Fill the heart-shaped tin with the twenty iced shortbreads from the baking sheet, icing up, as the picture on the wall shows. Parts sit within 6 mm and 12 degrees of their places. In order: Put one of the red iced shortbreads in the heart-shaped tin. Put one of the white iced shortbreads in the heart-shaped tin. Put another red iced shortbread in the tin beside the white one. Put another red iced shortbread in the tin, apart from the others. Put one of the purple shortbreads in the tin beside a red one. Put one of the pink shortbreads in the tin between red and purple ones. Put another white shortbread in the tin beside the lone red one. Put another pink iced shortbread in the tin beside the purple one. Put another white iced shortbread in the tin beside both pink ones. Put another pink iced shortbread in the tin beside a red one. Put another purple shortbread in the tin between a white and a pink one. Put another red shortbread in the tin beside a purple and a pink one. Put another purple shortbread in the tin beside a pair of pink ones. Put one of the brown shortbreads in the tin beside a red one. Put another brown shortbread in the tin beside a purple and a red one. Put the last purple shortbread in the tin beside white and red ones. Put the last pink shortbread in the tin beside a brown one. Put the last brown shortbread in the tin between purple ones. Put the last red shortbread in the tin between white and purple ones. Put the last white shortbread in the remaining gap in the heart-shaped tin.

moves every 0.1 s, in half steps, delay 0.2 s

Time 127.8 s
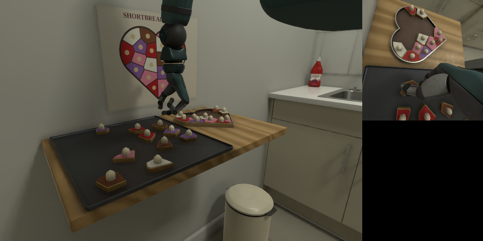C518 R484547408440580500580560500000t558527618i520544618m505540564e516405382

R397500479500482500500
R397500479501484502500
R398500481501484502500
R408502483500484500500
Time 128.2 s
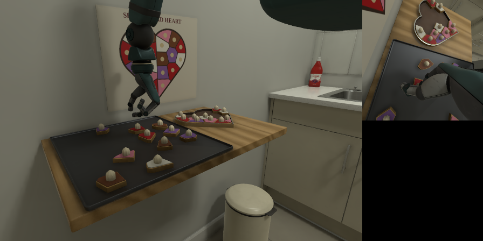C518 R462547403441580491579560511000t558527618i520544618m505540564e506410374

R423506486500488500500
R447514491501492502500
R468518495501494502500
R485512497
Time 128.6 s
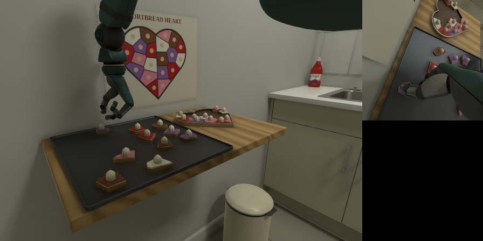C518 R443548400442580486578560519000t558527618i520544618m505540564e498418369

hold
hold
hold
Rt500486500
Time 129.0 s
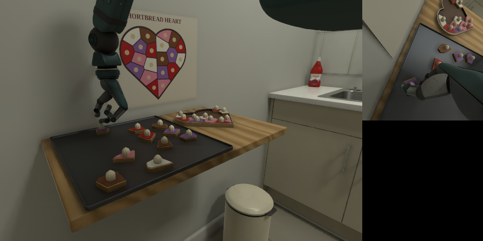C518 R440550399442580485577560520000t558527618i520544618m505540564e496422368

Rt499501501
Rt497513501
hold
hold
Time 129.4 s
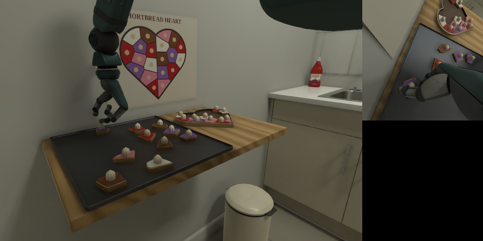C518 R440550399442580485577560520004t557523619i520544618m505540564e496422368

Rt500503500
hold
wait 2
R501508502t500498500
R501516502
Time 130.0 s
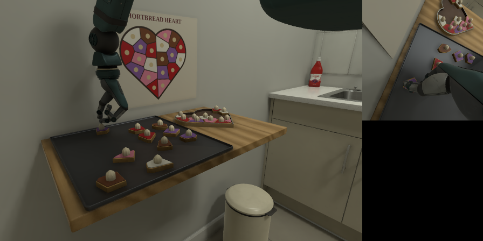C518 R440550399442580485577560520000t555536619i520544618m505540564e496422368

R500524500
R500524500t500499500
R502520499
R502514499
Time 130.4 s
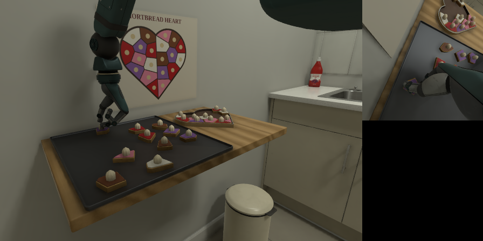C518 R440554399442580485577560520000t555535619i520544618m505540564e496424369

R500506500
hold
Ri500499500
hold
Rt496499501
Rt496498502i500501500
Rt496500501i500501500
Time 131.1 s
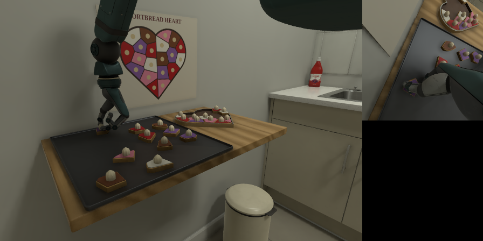C518 R441557399442580485577560520000t555534619i520543618m505540564e495427369

Rt496501501
Rt496501501
Rt496501501
Rt496503501
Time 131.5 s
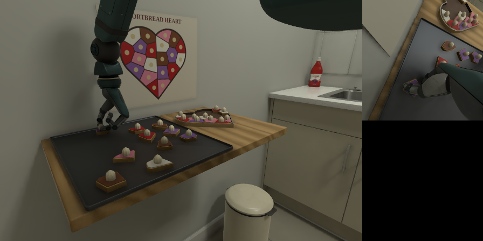C518 R441557399442580485577560520000t551534621i520543618m505540564e495427369

Rt496504500
Rt497504500
Ri500499500
Ri500499499
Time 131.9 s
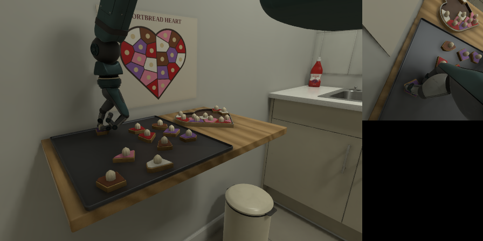C518 R441556399442580485577560520000t547535622i520544618m505540564e495427369

Ri500498499
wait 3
R498500501
R498498501
R500494500
R500486500
R500476500
R500468500
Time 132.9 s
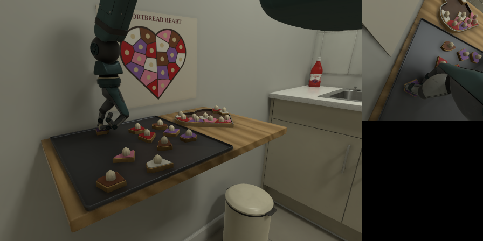C518 R441556399442580485577560520000t547535622i520543618m505540564e495426369

R503462500500498500500
R513464507500492500500
R528472513499484498500
R550480525499472498500
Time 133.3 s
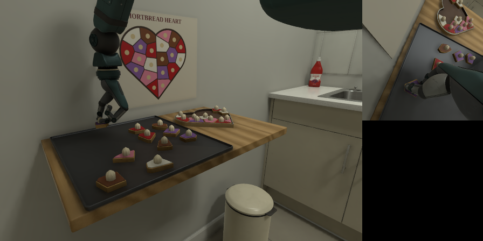C518 R440551399442580485577560520000t547536622i520543618m505540564e496421368

R571488536500460500500
R587494546500450500500
R596498552500442500500
R597500556500440500500
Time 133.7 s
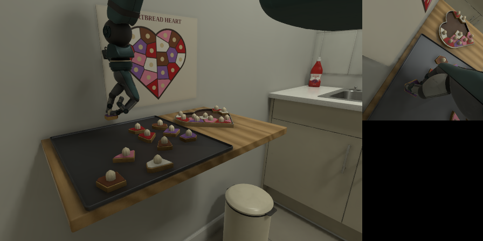C518 R449545402445580475573560532000t547536622i520543618m505540564e502414373

R597500556500440500500
R596500557500440500500
R592500560500440500500
R591500561500438500500
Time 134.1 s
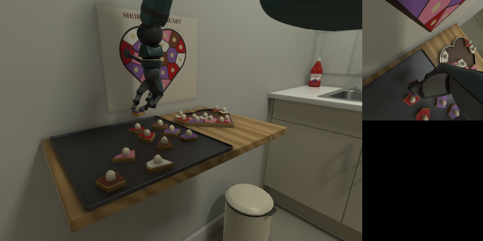C518 R472545414462580453550560562000t547536622i520543618m505540564e513411383

R591500561500438500500
R589500562500438500500
R585502563500440500500
R574502556500446500500
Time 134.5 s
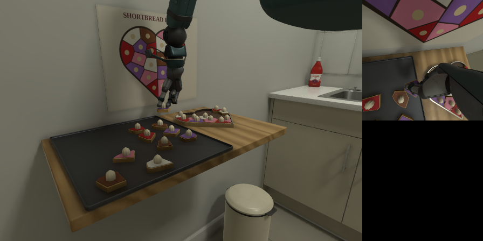C518 R490545425483580442522560577000t547536622i520543618m505540564e525412392

R561506549500456500500
R543512535500468500500
R526514523500480500500
R512510509500490500500
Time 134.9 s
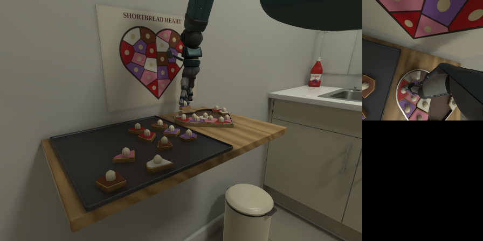C518 R510545439510580440487560579000t547536622i520543618m505540564e534416399

R504504502
hold
hold
R498506501500502500500
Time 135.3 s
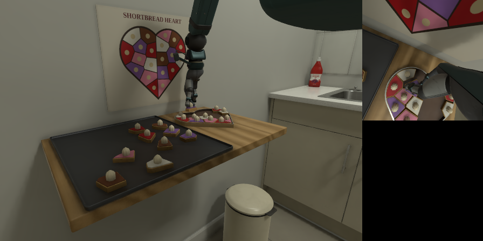C518 R514548442516580442479560577000t547536622i520543618m505540564e536419400

R498514501500504500500
R500522500
R500524500
R500524500
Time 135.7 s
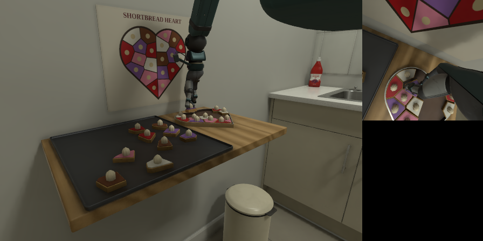C518 R514549442515580441480560577000t547536622i520543618m505540564e535420401

R500522500
R499516498
R499512498
R500510497
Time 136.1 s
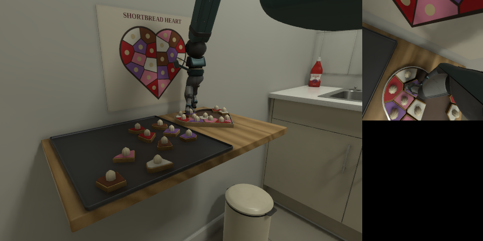C518 R514554442515580441481561577000t547536622i520543618m505540564e535424402

hold
R500502500
hold
hold
